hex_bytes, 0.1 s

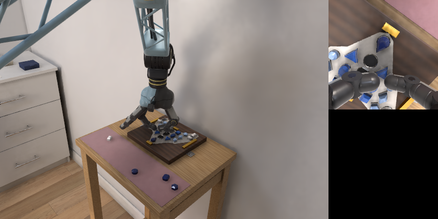R -9 530 818, 0 100 0, -97 0 26, 5, tips 0 -17 158, 30 121 161, 0 12 160, -30 120 161. Camera 1449, 2 48 88, 100 -3 0

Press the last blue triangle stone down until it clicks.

801802822800800800FCA8008197FD8007ED81480080E7F48007EF815
